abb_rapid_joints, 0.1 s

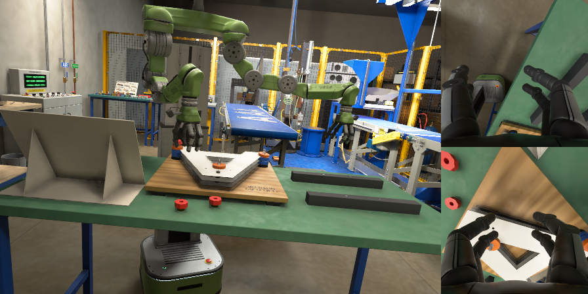R joints -8 -13 73 51 123 144 -69, 503 -139 160, 0 0 -100, -94 -33 0, 63, tips 18 -40 146, 18 39 146, -18 40 146, -18 -39 146. L joints 60 42 33 20 141 117 -100, 378 712 161, 0 0 -100, 100 0 0, 91, tips 19 23 146, 18 -84 143, -18 -84 142, -18 23 146. Torso joints 829. Base. Camera 1545 -416 402, -91 36 -21, 35 93 8
T_ROB_R: MoveAbsJ [-7.9,-13.1,72.7,51.5,122.7,144.4,-68.8], vmax, fine, tool0;
T_ROB_R: g_MoveTo 62.7;
T_ROB_R: Set_thumb [18.0,-39.5,146.2];
T_ROB_R: Set_index [18.4,39.1,146.4];
T_ROB_R: Set_middle [-18.4,39.6,146.2];
T_ROB_R: Set_ring [-18.4,-39.2,146.3];
T_ROB_L: MoveAbsJ [60.4,42.4,32.8,20.0,141.3,116.8,-99.6], vmax, fine, tool0;
T_ROB_L: g_MoveTo 90.5;
T_ROB_L: Set_thumb [18.9,22.7,146.4];
T_ROB_L: Set_index [18.4,-83.8,142.6];
T_ROB_L: Set_middle [-18.4,-83.6,142.2];
T_ROB_L: Set_ring [-18.4,23.2,146.2];
Set_torso [828.8];
Set_base [0.0,0.0,0.0];

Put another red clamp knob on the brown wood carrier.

T_ROB_R: MoveAbsJ [-7.8,-13.7,73.1,51.8,122.7,144.4,-69.0], vmax, fine, tool0;
T_ROB_R: g_MoveTo 63.3;
T_ROB_R: Set_thumb [18.2,-39.2,146.1];
T_ROB_R: Set_index [18.4,39.5,146.5];
T_ROB_R: Set_middle [-18.4,40.0,146.3];
T_ROB_R: Set_ring [-18.4,-39.5,146.3];
T_ROB_L: MoveAbsJ [60.5,41.5,33.8,20.2,141.1,117.3,-99.9], vmax, fine, tool0;
T_ROB_L: g_MoveTo 90.6;
T_ROB_L: Set_thumb [18.9,22.8,146.4];
T_ROB_L: Set_index [18.4,-83.4,143.0];
T_ROB_L: Set_middle [-18.4,-84.1,142.5];
T_ROB_L: Set_ring [-18.4,23.5,146.0];
Set_base [28.8,3.3,4.9];
